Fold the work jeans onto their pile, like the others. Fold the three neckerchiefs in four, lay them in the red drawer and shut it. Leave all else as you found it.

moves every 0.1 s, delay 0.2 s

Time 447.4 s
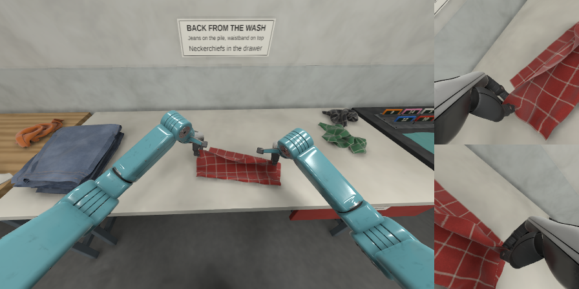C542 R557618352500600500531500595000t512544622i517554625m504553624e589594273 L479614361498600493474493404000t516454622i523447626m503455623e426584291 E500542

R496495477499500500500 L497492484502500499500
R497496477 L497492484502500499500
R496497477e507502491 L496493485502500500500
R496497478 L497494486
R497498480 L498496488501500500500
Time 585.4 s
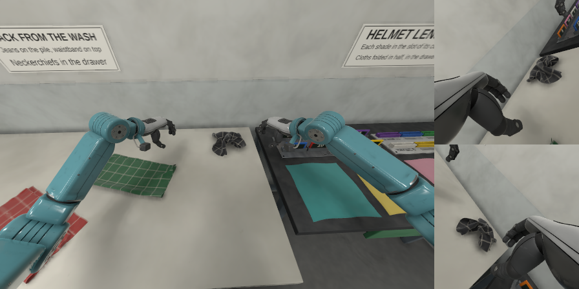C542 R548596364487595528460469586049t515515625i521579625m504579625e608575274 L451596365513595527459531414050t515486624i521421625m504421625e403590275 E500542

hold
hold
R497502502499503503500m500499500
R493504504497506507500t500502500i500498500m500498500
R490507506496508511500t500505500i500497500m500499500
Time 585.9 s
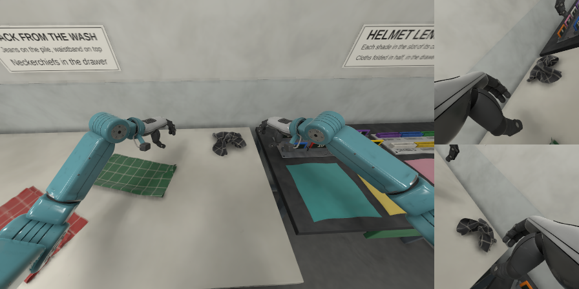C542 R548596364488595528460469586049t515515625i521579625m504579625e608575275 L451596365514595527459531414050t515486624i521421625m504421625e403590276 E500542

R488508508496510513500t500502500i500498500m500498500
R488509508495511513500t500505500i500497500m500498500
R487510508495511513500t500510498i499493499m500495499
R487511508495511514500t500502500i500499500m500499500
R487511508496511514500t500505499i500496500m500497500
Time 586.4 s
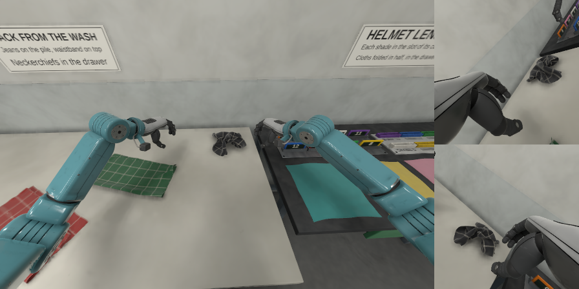C542 R543599367474593525480469593043t515518625i521576625m504577625e603580276 L451596365513595527459531414050t515486624i521421625m504421625e402590276 E500542

R488511507496511513500t500497501i500501501m500499501
R488511508495511513500t500499500i500499500m500498500
R488512508495511514500m500498500
R488512508495511514500t500501500i500498500m500497500
R488513507495511513500t500504500i500497500m500499500
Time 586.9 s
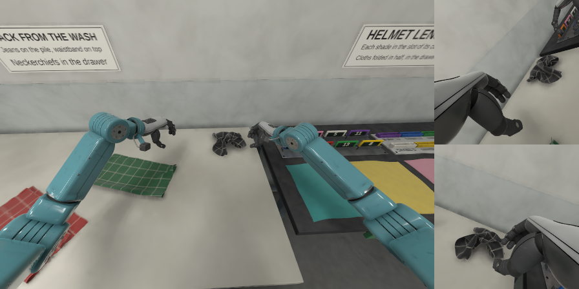C542 R535605372454586524508477597035t515522624i521572625m504573625e592589277 L451596365513595527459531414050t515486624i521421625m504421625e402590276 E500542

R488512507496511513500t500501500i500498500m500498500
R488513507497509510500t500503500i500498500
R488513508498506508500t500499500i500499500m499500500
R487514508498505506500t500503500i500497500m500499500
R487514508498504505500t500499500i500499500m500499500
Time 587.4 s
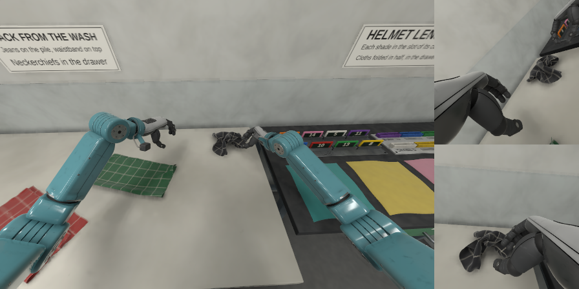C542 R529611376441576527528488595030t515524624i521570625m504570625e584594276 L451596365513595527459531414050t515486624i521421625m504421625e402590276 E500542

R488514507499504504500t500503500i500498500m500498500
R489514508499504504500t500499500i500501500m500499500
R489515508498504504500t499500500m500499500
R488515508498504505500i500499500
R489515507499503504500i500499500m500499500
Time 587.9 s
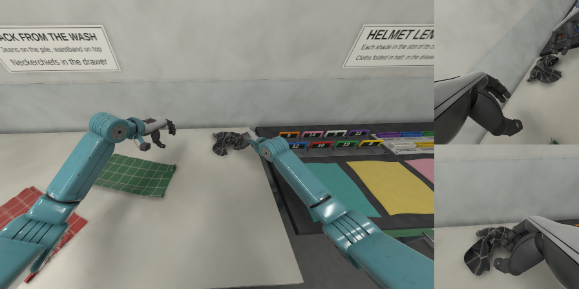C542 R522619381436571529537494593027t516526624i521568625m504569625e573597278 L451596365513595527459531414050t515486624i521421625m504421625e402590276 E500542

R491513506499503503500i500499500
R493510505499503503500t500501500
R494508504499502503500
R497505502
hold
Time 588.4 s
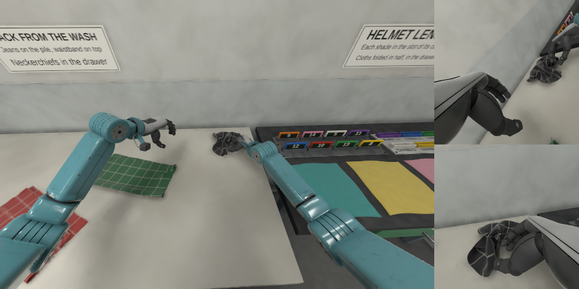C542 R517625384433568531542499591027t515526624i521567625m504568625e567597279 L451596365513595527459531414050t515486624i521421625m504421625e402590276 E500542

hold
hold
Rt500498500i500502500m500502500
R499501501t500497500i500503500m500503500
R498501502t500494500i500506500m500505500
R496501502
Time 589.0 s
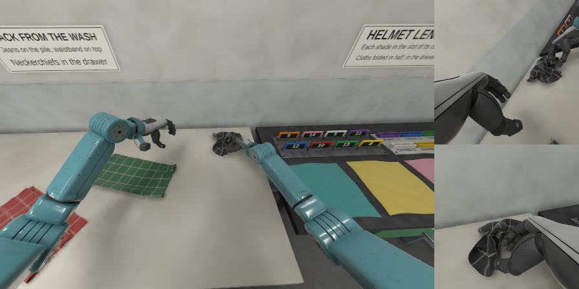C542 R516627384433567531542500591029t515525624i521569625m504569625e566597279 L451596365513595527459531414050t515486624i521421625m504421625e402590276 E500542

R496502502500501500500
R495504503
R494505503
R493506503
R493507503
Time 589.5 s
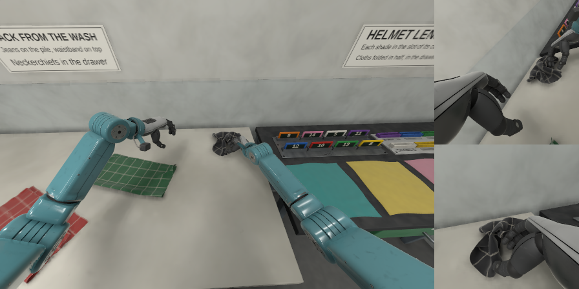C542 R514628386433567532543500590038t515520624i521573625m504573625e564596280 L451596365513595527459531414050t515486624i521421625m504421625e402590276 E500542

R493507503
R494506502
R496505502
hold
hold
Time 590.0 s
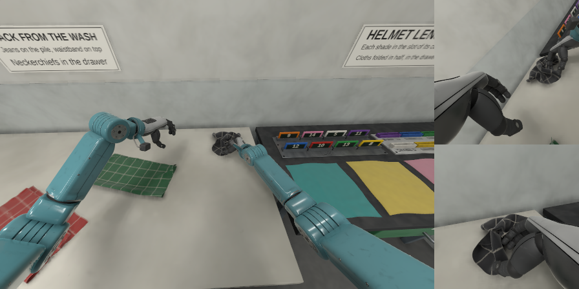C542 R511631387433567532543500590038t515520624i521573625m504573625e560595282 L451596365513595527459531414050t515486624i521421625m504421625e402590276 E500542

R500500500
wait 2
Rt501504500i500498500m500499500
Rt501513498i500492499m500496499
R500500499t502523495i500485497m500492498
Rt503528491i499481495m500489497
Rt502522492i499485495m500490497
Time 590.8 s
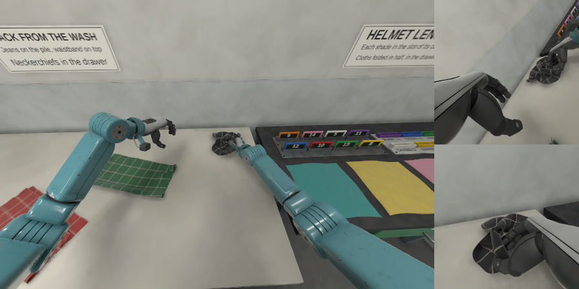C542 R510632387433567532543500590020t516532623i521565624m504569624e559595282 L451596365513595527459531414050t515486624i521421625m504421625e402590276 E500542

Rt501514495i500490497m500492499
R500500499i500490497
Rt501512495i500488496m500496500
R500500499500499500500t501513494i499486495m500495499
Rt501514494i499485495m500495499
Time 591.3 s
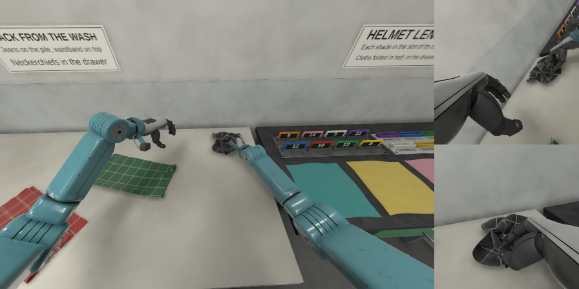C542 R510632387433567532543500590000t517546619i521558623m504558622e559595282 L451596365513595527459531414050t515486624i521421625m504421625e402590276 E500542

hold
Rt502516493i499484494m501496499
R500500499m501496499
Rt502517492i499483493
Ri498483493m500495498
hold
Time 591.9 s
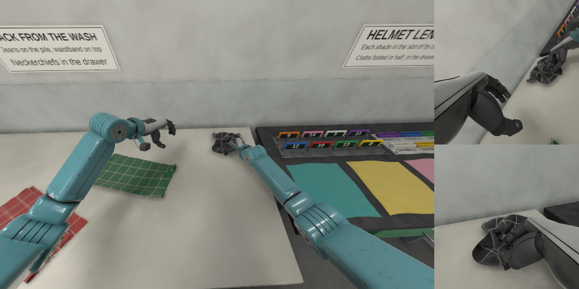C542 R510632386433567531542500591000t517546620i522557624m505554623e560596281 L451596365513595527459531414050t515486624i521421625m504421625e402590276 E500542

Rt502518492
Ri499483493
Rm500495498
Rt503518491i500481492
hold
Rt503519491m501494498
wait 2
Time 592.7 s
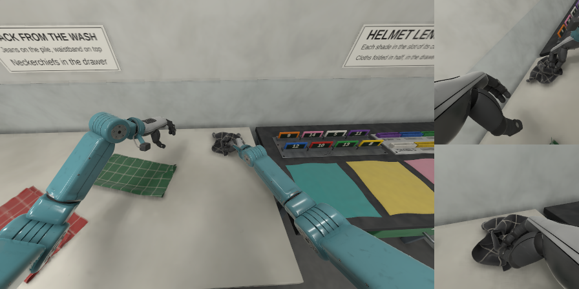C542 R510632386433567531542500591000t516546621i522557625m504554624e560596281 L451596365513595527459531414050t515486624i521421625m504421625e402590276 E500542

Ri498481492m500493497
hold
Rt503520490
Ri500480491
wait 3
R500493500501499498500 L498500499499500498500
R499486500502498496500 L496500498497500496500
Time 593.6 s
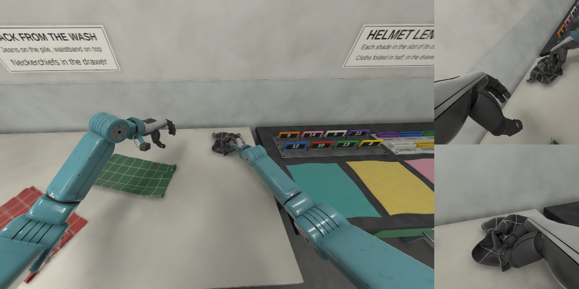C542 R510632386433567531542500591000t514546621i517557625m504552623e560596281 L451596365513595527459531414050t515486624i521421625m504421625e402590276 E500542

R499479499502497495500e510496503 L494500496495500494500
R500474499503496494500 L493499495494500493500
R500471499503495494500 L493500495494500492500
R499470498503495494500 L493500495494500492500t500499500
R499469497503495493500 L494501494493500492500
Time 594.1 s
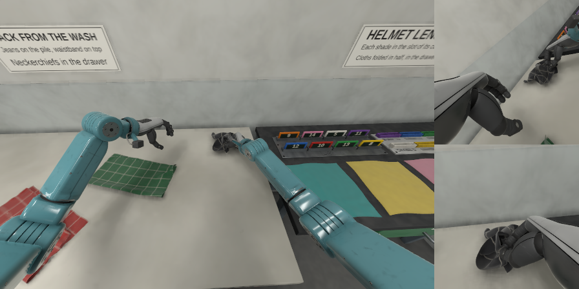C542 R510622386437571531537493592000t514546621i517557625m504553623e563594282 L449596363522595521462528412050t515486624i521421625m504421625e401590275 E500542

R499468497503495493500 L495500494493500492500
R499467497503495494500 L496501494493500493500
R499467496503496494500 L496501494494500492500t500499500
R498466495505496492500 L497501493494499491500i500501500m500501500
R496465493506496490500 L498501492494498491500
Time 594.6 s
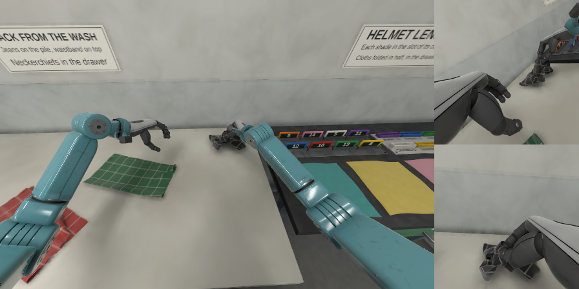C542 R510604384443577530527483595000t514546621i517557625m504553623e568590286 L446596359537593508466522409049t515485624i521421625m504421625e399590273 E500542

R493463490507496490500 L499502492494497491500
R491463487507497489500e503489508 L499503492494497490500
R489462484508497489500e502488508 L499503492494497490500
R487461482508497489500e499487509 L499504491494497490500
R487460480508497489500 L500505491494497490500
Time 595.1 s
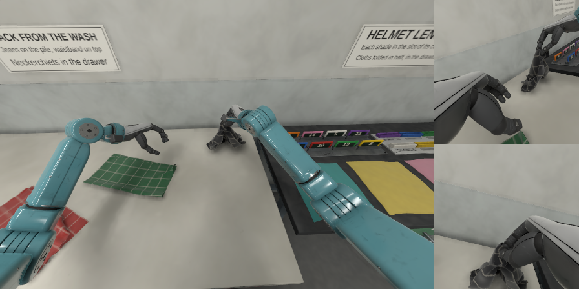C542 R507587379455582536518469593000t514546621i517557625m504553623e569586289 L446597355551586501473517405047t515484624i521422625m504422625e398592270 E500542

R487461479507497489500 L501506491494498490500
R489462479507496489500 L501506491494498490500m500501500
R490462479507496489500 L501505491494497489500
R493462478508497491500 L501506491495497489500
R496463478509497493500 L501506492496497489500
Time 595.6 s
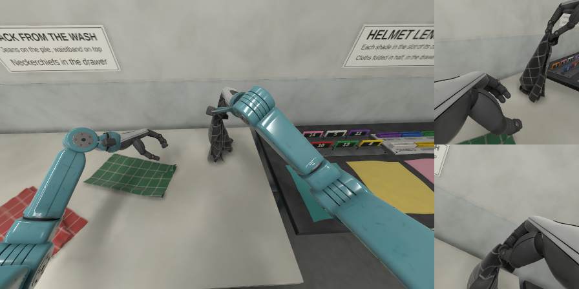C542 R501565368471584546503453588000t514545622i517557625m504553623e568577294 L447599350567574495481510402047t515484624i521422625m504423625e399596264 E500542

R498465478509498494500e503484507 L502506492496496489500t500496500i500502500m500501500
R500466477509498495500 L502507491496496488500t500499500i500501500
R500466476509497495500e506482507 L503508491496496488500t500497500i500502500m500501500
R501466475509497495500e507480507 L504508491496496488500t500500501i500500501
R502467475509498495500e505480507 L504507491497496488500t500501500
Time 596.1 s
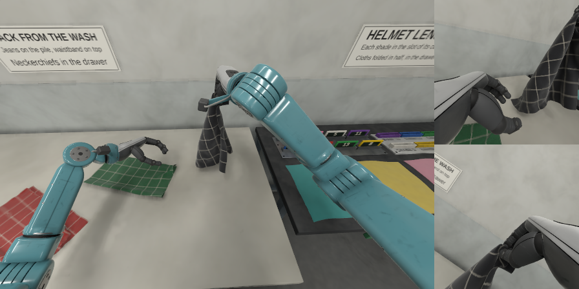C542 R500548358477579558495440580000t514545622i517557625m504553623e568571297 L448602346580559495488507401044t515482624i521423625m504423625e400601258 E500542

R503468474509498496500 L505508491497496488500
R503470475508498496500 L505508492497496489500
R504473478507498496500 L504508493497497490500i500501499
R504479482506498497500 L503506494498497492500
R503484486505499498500 L503505496498498494500
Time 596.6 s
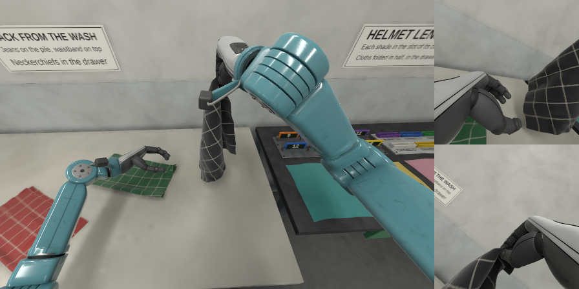C542 R501531345481570569486429569000t514545622i517557625m504553623e571562300 L451605342591541498497502400045t515483624i521423626m504424625e405606250 E500542

R502491492 L502502498
R500497497501500499500
R500500500
hold
hold
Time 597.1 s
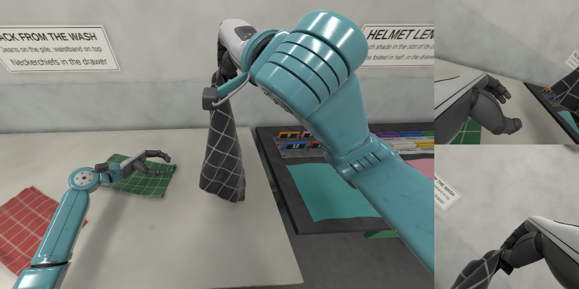C542 R502525340482567572483425564000t514545622i517557625m504553623e571558301 L452606340594535499499500400044t515483624i521424625m504424625e407609246 E500542

hold
hold
hold
hold
hold
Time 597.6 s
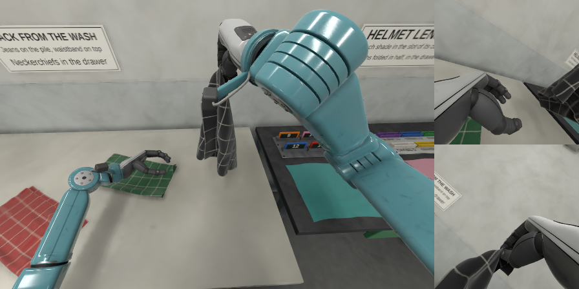C542 R503525340482567572483425564000t514545622i517557625m504553623e571557301 L452606340594535499499500400044t515483624i521424625m504424625e407609246 E500542

R500498500 L500498500
R500492499e494501497 L500493499e499492499
R500485499e489499494 L500485499e498483498
R499478498e488494492 L500478499e496476498
R500474499501500500500e487488493 L500474500e495474499
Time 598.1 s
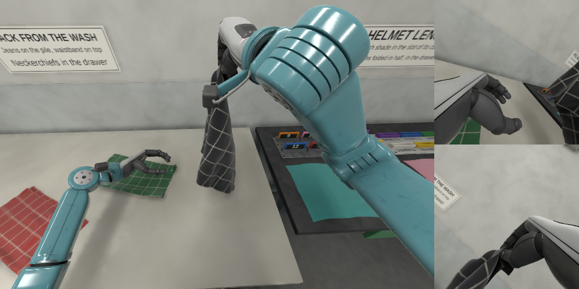C542 R503524341482567572483425565000t514545622i517557625m504553623e570559301 L452606340594535499499500400044t515483624i521424625m504424625e407609247 E500542

R500473500e488486493 L500473500500500500500e495474500
R500476500e491485493 L500476500e497476499
R500478500e493485493 L500479500e499477499
R500480500e494485493 L500480500e499477499
R500480500e494485493 L500480500e499477499
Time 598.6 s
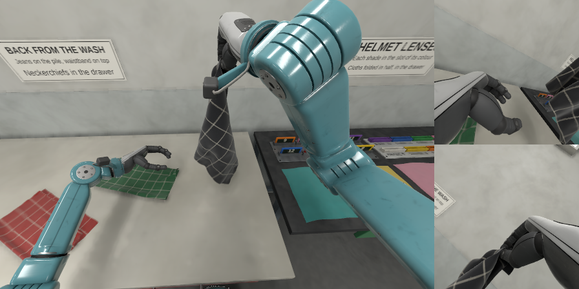C542 R503523344482566573483425564000t514545622i517557625m504553623e564565302 L452604344594535499499500400044t515483624i521424625m504424625e405608250 E500542

R500479501e494485494 L500479500e499477499
R500479501e493485494 L500479500e499477500
R500481500e493486494 L500480501e500477500
R500481500e492486493 L500480501e500477500
R500482501500500500500e491488493 L500483500e500477499
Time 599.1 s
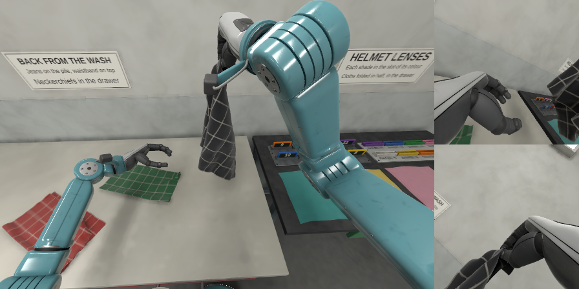C542 R503523347482566573483425564000t514545622i517557625m504553623e560568302 L452604347594534499499500400044t515483624i521424625m504424625e404607253 E500542

R500488501e492493492 L500488500e501480498
Re492500493 Le501489498
R500499501500500500500
hold
L500499500
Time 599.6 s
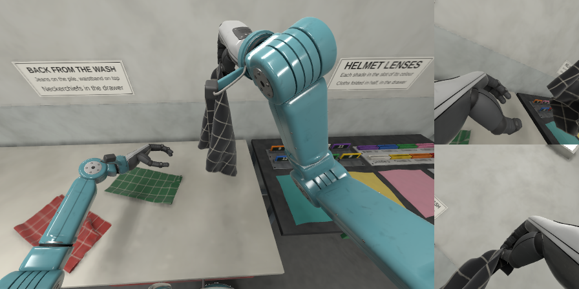C542 R503526349482566573483425564000t514545622i517557625m504553623e556572300 L452607349594535499499500400044t515483624i521424625m504424625e405605255 E500542

hold
hold
hold
hold
hold
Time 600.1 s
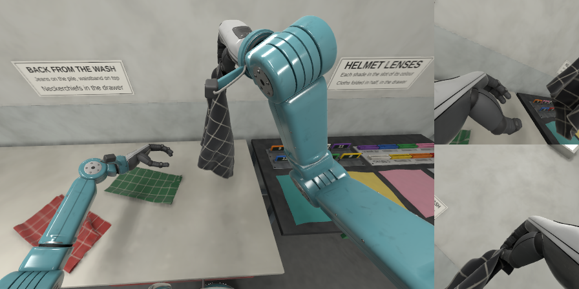C542 R503525350482566573483425564000t514545622i517557625m504553623e556572300 L452607349594535499499500400044t515483624i521424625m504424625e405605255 E500542

hold
hold
hold
hold
hold
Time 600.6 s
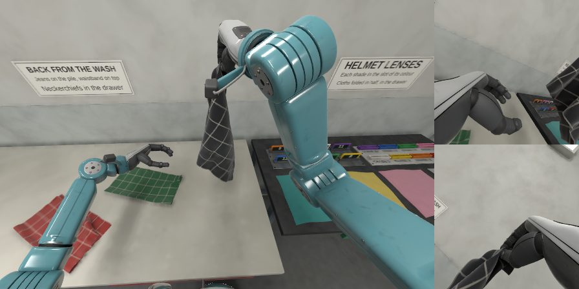C542 R503525350482566573483425564000t514545622i517557625m504553623e556572300 L452607349594535499499500400044t515483624i521424625m504424625e405605255 E500542

hold
hold
hold
hold
hold
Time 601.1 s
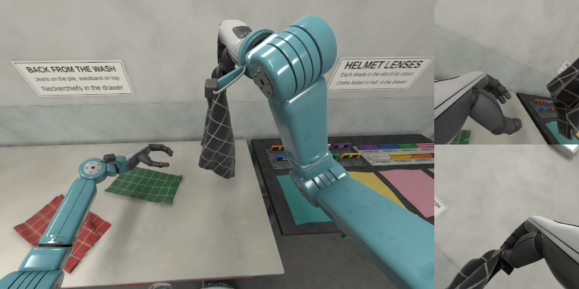C542 R503525350482566573483425564000t514545622i517557625m504553623e556572300 L452607349594535499499500400044t515483624i521424625m504424625e405605255 E500542

hold
hold
hold
hold
hold
